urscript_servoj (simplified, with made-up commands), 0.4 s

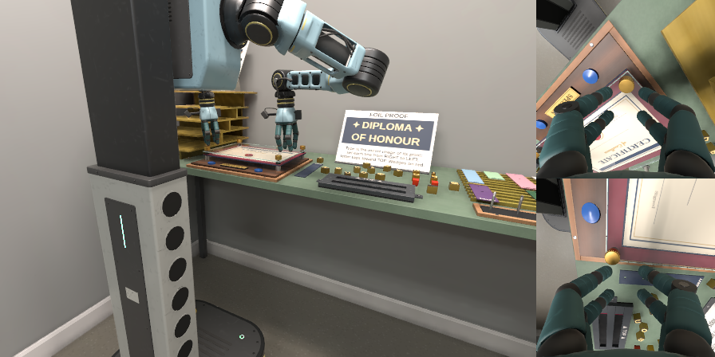R joints 55 50 -75 123 -119 95 -117, 372 -167 903, 3 -7 -100, 99 12 2, 33, tips 18 -25 131, 19 24 131, -19 24 131, -19 -24 131. L joints 56 57 -79 127 -117 82 118, 364 166 896, 6 -6 -100, 66 75 0, 33, tips 18 24 131, 19 -25 131, -19 -24 131, -19 24 131. Torso joints 750. Base. Camera -515 -559 1074, 85 45 -29, 47 -88 2
right: servoj([0.9550, 0.8731, -1.3127, 2.1516, -2.0714, 1.6494, -2.0428])
right: rq_move(181)
right: set_thumb([0.018, -0.025, 0.131])
right: set_index([0.019, 0.024, 0.131])
right: set_middle([-0.019, 0.024, 0.131])
right: set_ring([-0.019, -0.024, 0.131])
left: servoj([0.9798, 0.9978, -1.3832, 2.2203, -2.0474, 1.4369, 2.0629])
left: rq_move(180)
left: set_thumb([0.018, 0.024, 0.131])
left: set_index([0.019, -0.025, 0.131])
left: set_middle([-0.019, -0.024, 0.131])
left: set_ring([-0.019, 0.024, 0.131])
set_torso([0.750])
set_base([0.000, 0.000, 0.0000])

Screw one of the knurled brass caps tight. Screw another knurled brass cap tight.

right: servoj([1.0116, 0.8690, -1.4161, 2.1843, -2.0965, 1.5891, -2.6336])
right: rq_move(180)
right: set_thumb([0.019, -0.025, 0.131])
right: set_index([0.019, 0.025, 0.131])
right: set_middle([-0.019, 0.025, 0.131])
right: set_ring([-0.019, -0.025, 0.131])
left: servoj([0.9280, 0.9891, -1.3292, 2.2198, -2.1047, 1.5029, 2.6990])
left: rq_move(179)
left: set_index([0.019, -0.024, 0.131])
left: set_middle([-0.019, -0.025, 0.131])
set_base([0.000, 0.000, -0.0001])
